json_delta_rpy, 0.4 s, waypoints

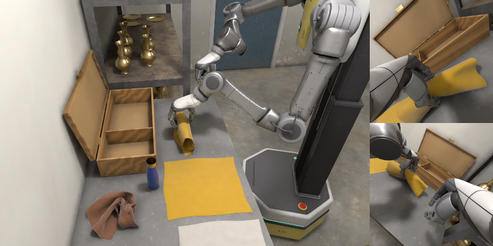R 514 134 133, -2 19 -98, 85 53 9, 7, tips 16 34 134, 16 68 135, 7 47 80, -11 44 71. L 579 363 75, 11 4 -99, -94 -32 -11, 37, tips 12 -11 134, 25 -64 136, 7 -65 137, -12 -65 133. Base. Camera 365 1200 742, 18 -77 -61, -98 -22 0

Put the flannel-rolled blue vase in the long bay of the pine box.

{"right": {"position": {"x": 0.1, "y": 0.0, "z": -0.1}, "rotation": {"roll": -0.1, "pitch": 0.2, "yaw": 0.0}, "thumb": {"thumb_x": -0.5, "thumb_y": -0.1, "thumb_z": 0.0}, "index": {"index_x": -0.4, "index_y": 0.3, "index_z": 0.0}, "middle": {"middle_x": -0.1, "middle_y": -0.2, "middle_z": -1.0}, "ring": {"ring_x": 0.0, "ring_y": 0.1, "ring_z": 0.3}}, "left": {"position": {"x": 19.1, "y": -3.1, "z": 59.0}, "rotation": {"roll": 1.4, "pitch": -4.5, "yaw": 0.4}, "grip": 0.22, "thumb": {"thumb_x": 3.0, "thumb_y": -26.9, "thumb_z": -4.1}, "index": {"index_x": -1.7, "index_y": 10.9, "index_z": -3.6}, "middle": {"middle_x": -0.1, "middle_y": 9.0, "middle_z": -4.0}, "ring": {"ring_x": 0.7, "ring_y": 5.8, "ring_z": -1.3}}}
